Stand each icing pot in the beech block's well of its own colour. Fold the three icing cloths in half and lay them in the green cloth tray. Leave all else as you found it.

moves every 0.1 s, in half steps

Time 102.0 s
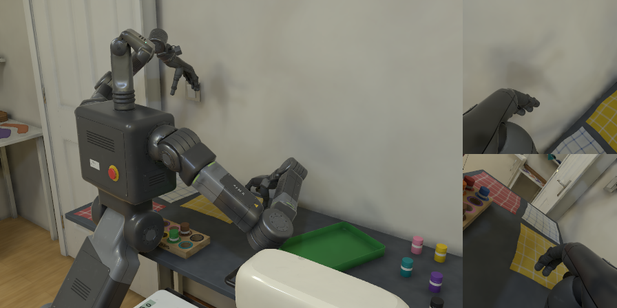C520 R523680610484597519438475575056t515511624i524582625m506582625r490540566l479539560e524653513 L455598691500600500425500434096t515512623i521394624m504394625r487393622l472396602e379596701

R595494511499538498500t500498500i500502500m500502500
R595494511501540497500
R591494504501540497500
R583498494500538500500
R578498486500538500500
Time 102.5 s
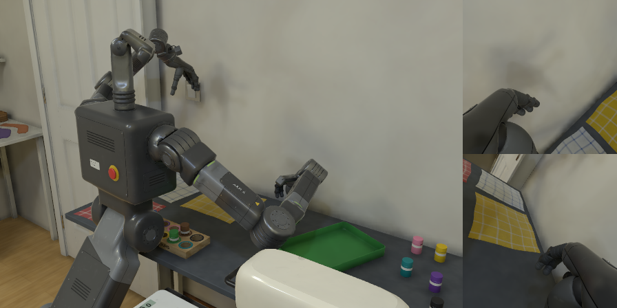C520 R549679612492597524469475592059t515510624i524584625m506584625r490540566l479539560e526651513 L455598691500600500425500434096t515512623i521394624m504394625r487393622l472396602e379596701

R574498482499538498500
R572498483499538498500
R572498483499538498500
R551498488500528500500
R520498495
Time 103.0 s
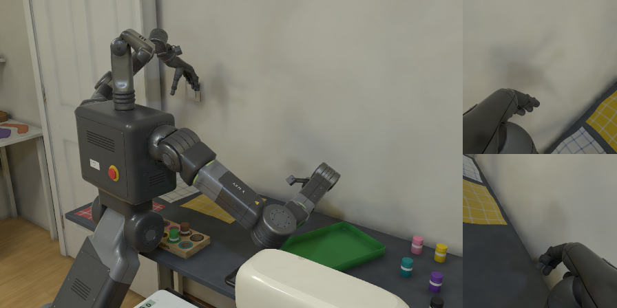C520 R567679607500597525498475597059t515510624i524584625m506584625r490540566l479539560e526649510 L455598690500600500425500434096t515512623i521394624m504394625r487393622l472396602e379596701

hold
hold
hold
hold
R496498501
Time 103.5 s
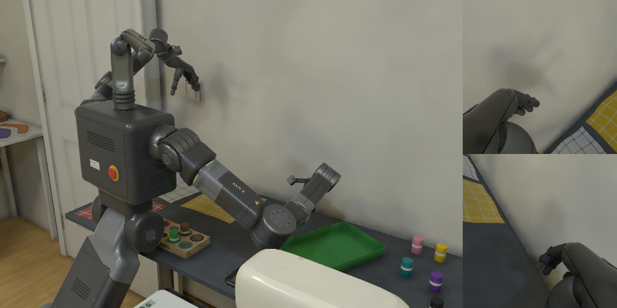C520 R568680607500597525501475597059t515510624i524584625m506584625r490540566l479539560e526649510 L455598691500600500425500434096t515512623i521394624m504394625r487393622l472396602e379596701

hold
hold
R529498492499516498500
R560498485499532498500
R574496482500538500500
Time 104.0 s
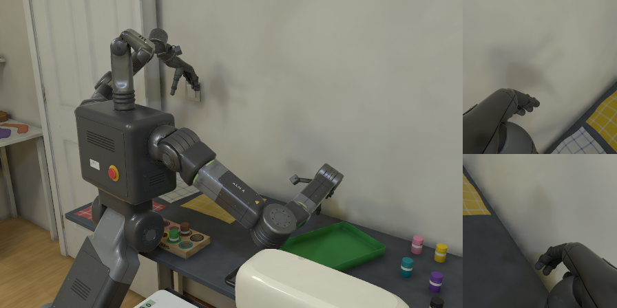C520 R576680605504597524515475596059t515510624i524584625m506584625r490540566l479539560e526648510 L455598691500600500425500434096t515512623i521394624m504394625r487393622l472396602e379596701

R575496484500540500500
R575496484500540500500
R573498485501538497500
R572498483499538498500
R570498482499538498500
